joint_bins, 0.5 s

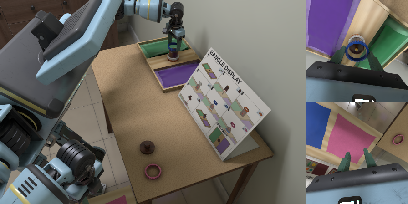R joints 140 75 -93 139 106 -97 80, 333 -303 219, 0 1 -100, 26 97 1, 40. L joints 101 88 -73 80 -91 88 -138, 413 654 115, 0 1 -100, -76 65 1, 66. Torso joints 372. Base. Camera 595 -605 1011, -16 66 -73, 97 24 1

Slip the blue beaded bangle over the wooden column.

128 128 128 128 128 128 128 93 121 125 124 126 129 119 128 131 128 128 128 128
